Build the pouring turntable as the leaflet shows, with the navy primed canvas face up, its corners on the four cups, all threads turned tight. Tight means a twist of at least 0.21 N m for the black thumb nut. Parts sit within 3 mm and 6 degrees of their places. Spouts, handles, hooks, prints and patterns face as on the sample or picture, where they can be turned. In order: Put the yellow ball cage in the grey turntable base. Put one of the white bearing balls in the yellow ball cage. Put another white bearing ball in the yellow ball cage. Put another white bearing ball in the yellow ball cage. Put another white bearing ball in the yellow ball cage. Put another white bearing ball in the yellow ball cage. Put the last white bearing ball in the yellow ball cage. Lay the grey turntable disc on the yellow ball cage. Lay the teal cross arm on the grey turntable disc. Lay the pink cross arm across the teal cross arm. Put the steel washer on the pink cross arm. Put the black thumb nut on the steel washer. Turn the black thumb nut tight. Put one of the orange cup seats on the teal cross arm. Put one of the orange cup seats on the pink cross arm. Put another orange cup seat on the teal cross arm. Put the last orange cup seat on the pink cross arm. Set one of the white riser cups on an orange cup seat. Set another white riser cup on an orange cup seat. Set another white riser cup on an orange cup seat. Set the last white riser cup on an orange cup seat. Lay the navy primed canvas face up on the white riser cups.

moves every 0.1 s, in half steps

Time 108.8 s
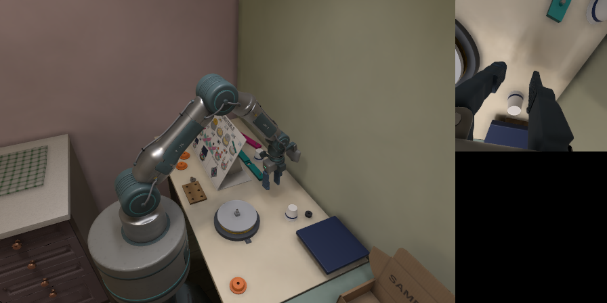C537 R556732498508600505585491551045e492602460

R490514603501508498500
R472512606
R461512604501502498500
R453510602
R450512600503502499500
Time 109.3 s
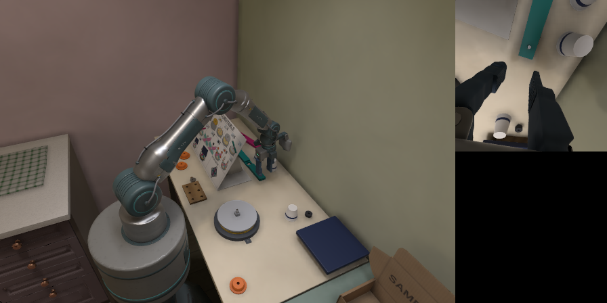C537 R550736524509600504588490547045e489610475

R450514598503504499500
R452518594
R460528581
R473538562500502500500
R488540537
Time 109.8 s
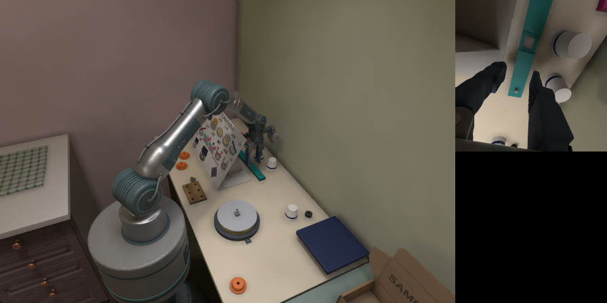C537 R539743546510599504589490545045e484619488

R495534518503502499500
R500518504
hold
hold
hold
R499498497
